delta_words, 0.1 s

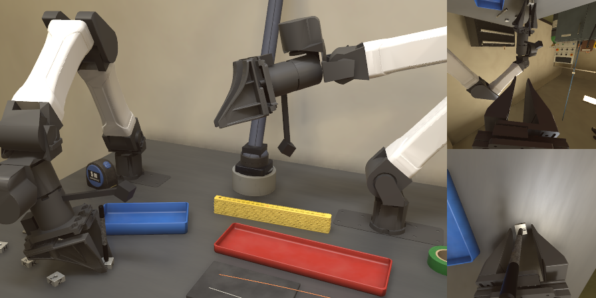R -197 442 655, 29 96 0, 1 -1 -100, 38. L -1 238 765, -92 19 -35, 31 -21 -93, 21. Camera 456, 0 35 94, 100 0 0

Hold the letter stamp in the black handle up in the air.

R right 1 down 1 tipaway 0 close 16 L right 0
